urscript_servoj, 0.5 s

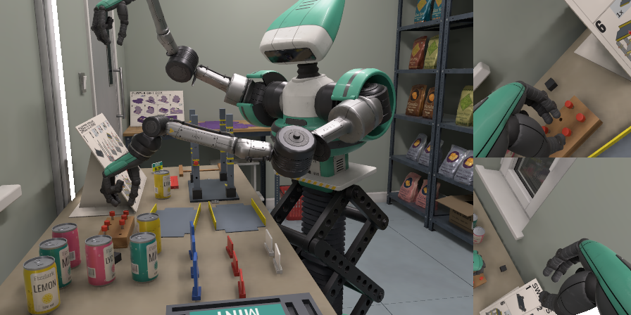R joints 124 35 -56 66 69 -109 24, 561 -250 1320, 1 0 -100, 100 1 1, 20, tips 15 29 125, 24 64 125, 6 64 125, -10 40 66, -21 39 59. L joints 78 4 -61 63 55 -66 6, 622 -105 911, -1 -1 -100, -71 70 0, 22, tips 15 -28 125, 23 -65 125, 6 -65 126, -10 -40 66, -22 -39 60. Torso joints 220. Base. Camera 1013 887 1229, -59 -78 -20, -79 61 -2
servoj([2.1576, 0.6114, -0.9852, 1.1519, 1.2048, -1.9004, 0.4191]) # right
rq_move(202) # right
set_thumb([0.015, 0.029, 0.125]) # right
set_index([0.024, 0.064, 0.125]) # right
set_middle([0.006, 0.064, 0.125]) # right
set_ring([-0.010, 0.040, 0.066]) # right
set_little([-0.021, 0.039, 0.059]) # right
servoj([1.3623, 0.0650, -1.0621, 1.1022, 0.9640, -1.1534, 0.1052]) # left
rq_move(197) # left
set_thumb([0.015, -0.028, 0.125]) # left
set_index([0.023, -0.065, 0.125]) # left
set_middle([0.006, -0.065, 0.126]) # left
set_ring([-0.010, -0.040, 0.066]) # left
set_little([-0.022, -0.039, 0.060]) # left
set_torso([0.220])
set_base([0.000, 0.000, 0.0000])

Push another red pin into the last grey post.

servoj([2.1576, 0.6107, -0.9855, 1.1505, 1.2046, -1.9000, 0.4188]) # right
set_middle([0.006, 0.063, 0.125]) # right
set_little([-0.021, 0.039, 0.060]) # right
servoj([1.3373, 0.0611, -1.0685, 1.0787, 0.9550, -1.1229, 0.0860]) # left
rq_move(202) # left
set_thumb([0.015, -0.029, 0.125]) # left
set_index([0.023, -0.064, 0.125]) # left
set_middle([0.006, -0.064, 0.126]) # left
set_ring([-0.010, -0.040, 0.065]) # left
set_base([0.000, 0.000, 0.0002])
